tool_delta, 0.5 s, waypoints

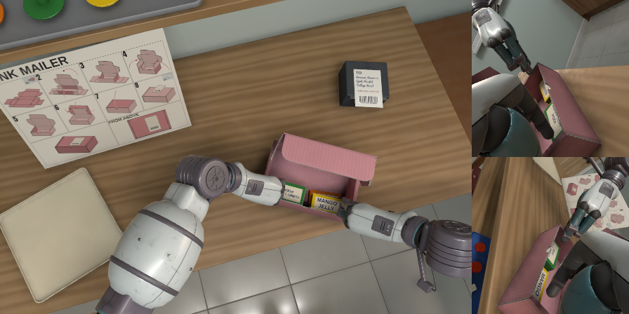R 309 908 133, 6 91 41, -97 -5 24, 16, tips 22 32 153, 23 82 154, 8 54 92. L 88 926 203, 17 91 38, -95 6 29, 17, tips 21 -32 153, 23 -84 155, 9 -54 93. Camera 1007, 2 96 28, 100 -2 0

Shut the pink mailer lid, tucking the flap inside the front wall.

R503502528499501500502t500500501i500503500m500500500 L501500509500500500501t500500500i500500500m500500500
